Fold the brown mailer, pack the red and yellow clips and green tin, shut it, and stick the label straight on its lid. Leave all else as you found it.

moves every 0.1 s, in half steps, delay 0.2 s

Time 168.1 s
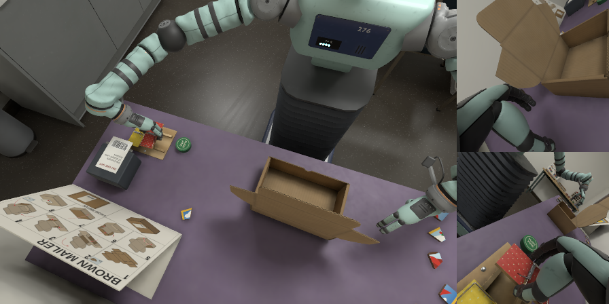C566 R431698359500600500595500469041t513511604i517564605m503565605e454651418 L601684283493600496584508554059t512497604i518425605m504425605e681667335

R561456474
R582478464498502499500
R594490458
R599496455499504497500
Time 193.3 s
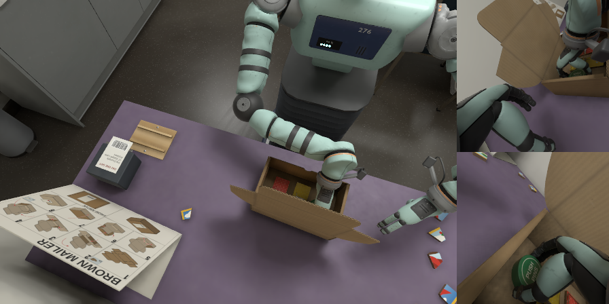C566 R563712296500600500463500407048t513509605i518569605m503569606e512669363 L602684283493600496584508554059t512497604i518425605m504425605e681667335

R499482502t499499500i500503500m500503500
R499466504t499498500i500503500m500503500
R497436503t499494500i500506500m500506500
R497408501t500495500e497462482
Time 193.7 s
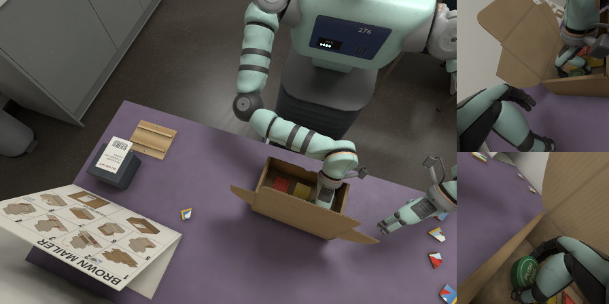C566 R563709296500600500462500407052t513507605i518571605m503571606e512669363 L602684283493600496584508554059t512497604i518425605m504425605e681667335

R499396502e499452478
R501402503
R501438503
hold
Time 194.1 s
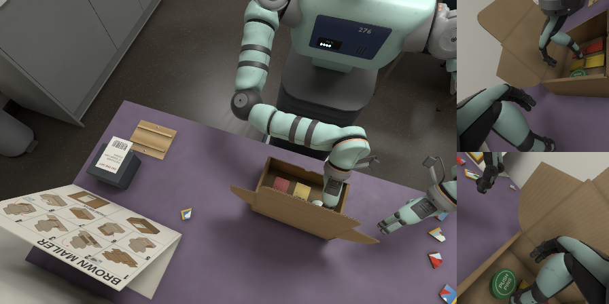C566 R563687296500600500463500407062t513502605i518576605m503577606e511660359 L602684283493600496584508554059t512497604i518425605m504425605e681667335

R499496504
hold
R496492507496498501500t500497500i500504500m501503500 L496496505500502500500t500496500i500502500m499503500
R479466531479492506500t500491500i500509500m501509500 L479498520501522498500t500494500i500504500m499505500
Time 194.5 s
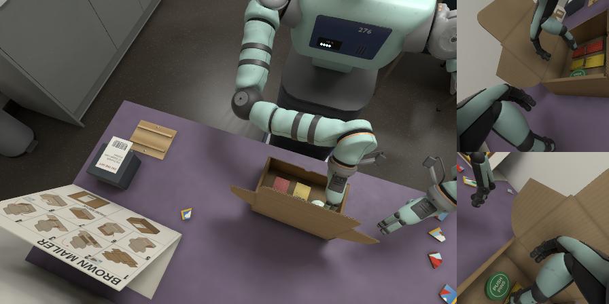C566 R563685296500600500463500407063t513502605i518577605m503577606e511658358 L602684283493600496584508554059t512497604i518425605m504425605e681667335

R460440556461484510500t500488499i500509500m500512500 L460502537502542494500t500494500i500505500
R451430570454480512500i500508499 L449502544500548494500t500495500i500504500m500505500
R449428570453480514500i500504499 L449504544501550496500t500495500i500505500m500505500
R454430556451480513500 L451504545502550494500t500499500i500501500m500501500
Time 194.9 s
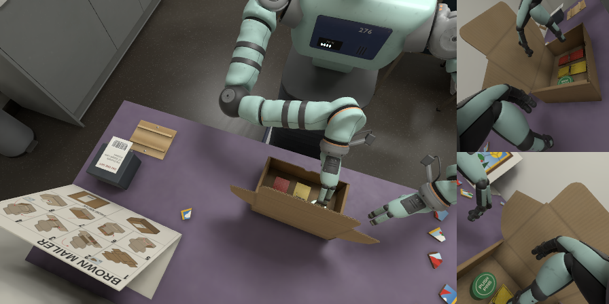C566 R556674305495597474474474407081t513491604i518587605m503588606e497660364 L594685289495600498595505531048t512491604i518430605m503430605e677667332

R460432539453482514500 L454504544500550494500t500494500i500503500m500501500e451506477
R465434511456496513500 L452504543501550496500t500499500m500501500
R468436481458510513500e485476501 L454504542501546496500t500495500i500504500m500503500
R476440452458520513500e505472485 L475500525499528496500t501488498i500509499m500506499
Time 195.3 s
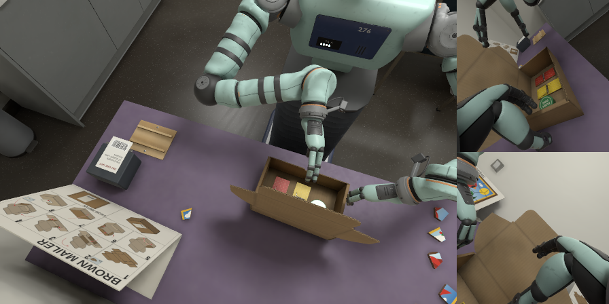C566 R548660312492583444487444418081t513489603i518589604m503589606e485657370 L585687298498600499600502497042t513487604i518432605m503432605e670668328

R481440430458524511500e519470475 L493498508t500501500i500501500m500501500
R485438423458522511500e526466473
R485444430461520510500e526470473 L501496503501500503500
R490464459475512506500e518480483
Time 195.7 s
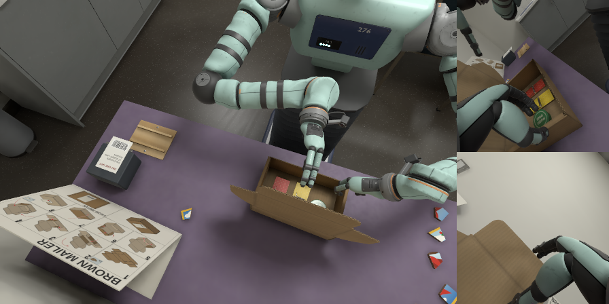C566 R541645297473557422483418446081t513489603i518589604m503589606e486650366 L580687302501600500598499479035t513484604i518436605m503436605e663668325

R496486488e506494494 L499498502500500500500t500501500
R497494501496500499500e501496498
R499496504498500499500
hold
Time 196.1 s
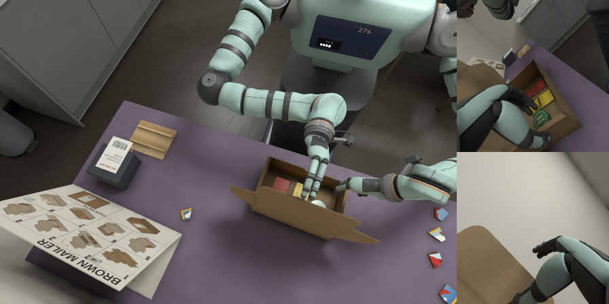C566 R540640291467547418483412456081t513489603i518589604m503589606e489648364 L580687302500600500598500479040t512487604i518435605m503435605e663668325

hold
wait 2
R499498502 L497496503
hold
hold
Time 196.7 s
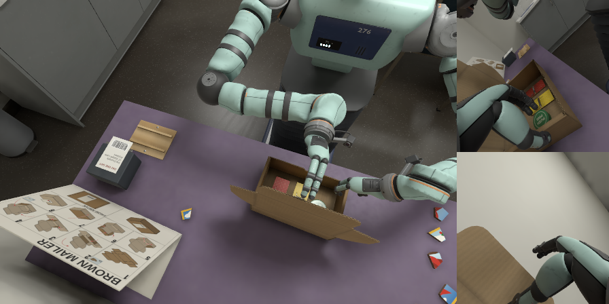C566 R540640291467547418483412456081t513489603i518589604m503589606e489647364 L580687302500600500598500479039t512487604i518435605m503435605e664668325

R501498504
hold
R497506495 L499506502t500495500i500505500m500505500
R492524480500502500500 L499522502
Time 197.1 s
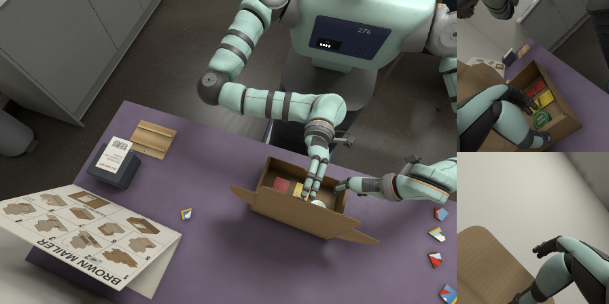C566 R540641291467547418483412456081t513489603i518589604m503589606e489648364 L580687302500600500598500479039t512487604i518435605m503435605e663668325

R487534475498504499500 L499532502i500505500m500505500
R489534477496502501500 L500536500t500496500i500506500m500505500
R491528484492500504500 L500536500t500496500i500505500m500505500
R493522489488500504500e502502501 L499534502498502499500i500506500m500505500
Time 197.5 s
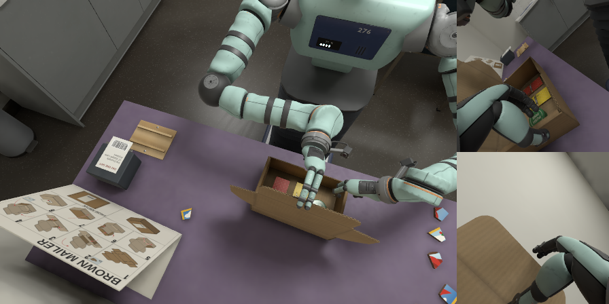C566 R538648285466546418482411458081t513489603i518589604m503589606e490650364 L580694301500600500598500479029t513482604i518441605m503440605e663672327

R497514497483500507500e504502499 L499524504t500496500i500506500m500505500
R501506504478500510500e504508499 L499510502t500496500i500506500m500505500
R501506509475500511500 Lt500496500i500506500m500505500
R503506509475500511500 Lt500496500i500506500m500505500
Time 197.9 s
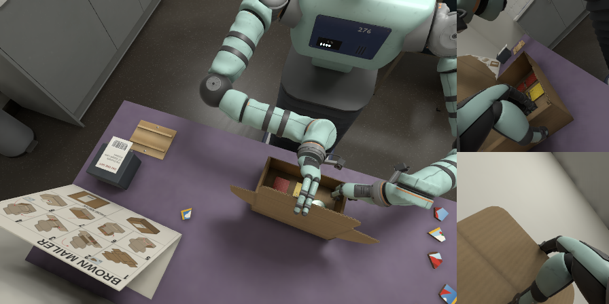C566 R537650284464535414486406468081t513489603i518592603m503589606e490650364 L580700302500600499598500478020t513479604i518447606m503446605e663675329

R504506512476500509500i499495502 Lt500496500i500506500m500505500
R505508516476500509500i499494502 Lt500496500i500507500m500500499
R508512526482500509500i499493502 Lt500495500i500501499m500499499
R513520538i499492503e504522508 Lt500495500i500500499
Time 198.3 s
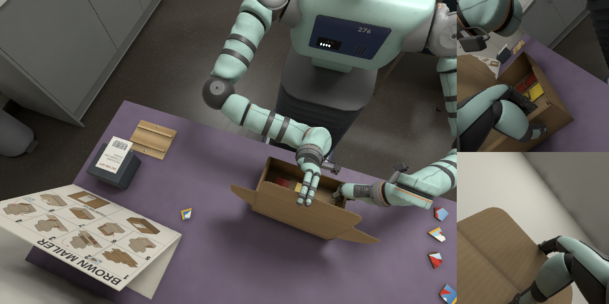C566 R538651286462515409493401486081t513489603i518593603m503589606e491654364 L580700301500600499598500478010t513474604i518453606m503450606e663675329

R516530541497500501500e505528510 Lt500498499i500506498m500502500
R516540539i500488505e506536513 Lt501492497i499512497m501504499
R511554531i500483507e508540513 Lt502485494i498517494m501507497
R506562519i500480508m501497500 Lt503483493i498517493m501507497
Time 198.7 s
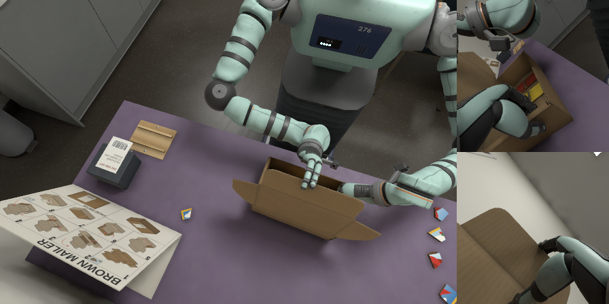C566 R542654294462508408496400493081t513489603i517600599m503591605e492659366 L580700302500600499598500478008t512471604i518453606m503449605e663675329

R504554512505500497500i499482506 Lt503483494i499517493
R501546509512500496500i499486504 Lt504484494i501514494m500503499
R502538507521500492500i500491502m500501500 Lt504482494i500515494m500504499
R502530507529500489500i500495501e498508506 Lt504481493
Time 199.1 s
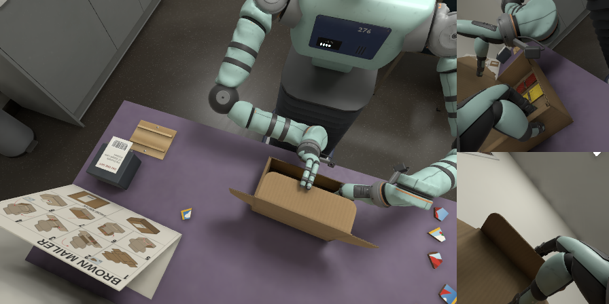C566 R543667298462511408495401490081t513489603i518585606m504589605e494667369 L580700301500600500598500478005t512471604i517455606m504452604e662675329

R499526504530500487500i500498500e497504503 Lt504487496i502512496m500502500
R497522497525500489500i500501500e499502504 Lt504486495m500503499
R499504502515500494500i500503499e499500502 Lt504484494i499514494
R506478521503500499500i500504499 Lt504482494i499515494m500504498
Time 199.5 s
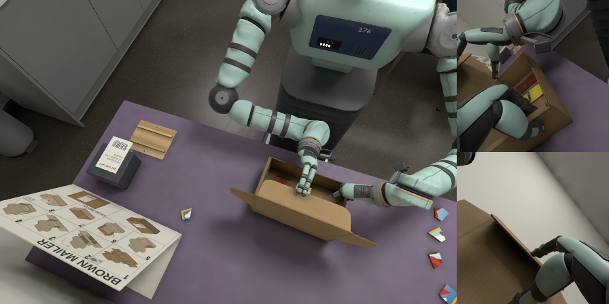C566 R544674299464532412487405470081t513489603i517580607m504590605e494670371 L580700301500600499598500478005t512471604i517455606m504452605e662675329

R511456529i500504499 Lt504487496i500512496m500503499
R510444527500502500500i500504499 Lt504485495i501513495
R502444532503502499500i500504499e492488497 Lt504486495
R489448545503500499500 Lt504483494m500503498
